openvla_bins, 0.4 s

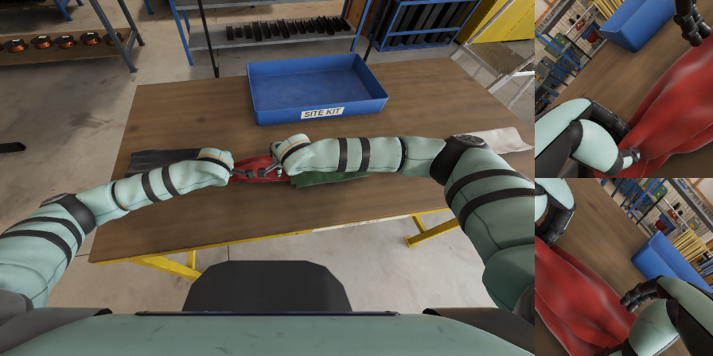R 27 -43 633, -4 49 87, -18 -86 48, 61, tips 13 2 104, 18 76 105, 4 76 105. L -118 -20 647, 3 49 87, 19 85 -49, 4, tips 13 -30 103, 18 -47 105, 3 -46 105. Base. Head 0 55. Camera 558, 0 -52 -86

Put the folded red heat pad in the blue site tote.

128 131 128 126 126 129 195 128 128 128 128 128 128 128 128 128 128 128 128 128 128 128 0 128 128 128 128 128 128 128 128 128 128 128 128 128 128
